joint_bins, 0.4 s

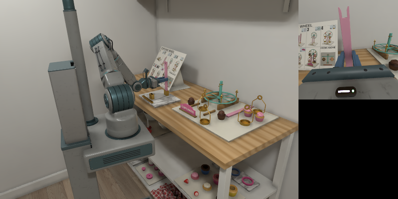R joints -95 57 -37 115 -111 57 -1, 469 436 997, 99 14 1, 14 -99 0, 23. Torso joints 548. Base. Camera -108 -881 1464, 30 87 -39, 94 -35 -5

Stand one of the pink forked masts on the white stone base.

129 132 130 126 129 129 129 0 128 128 128 128
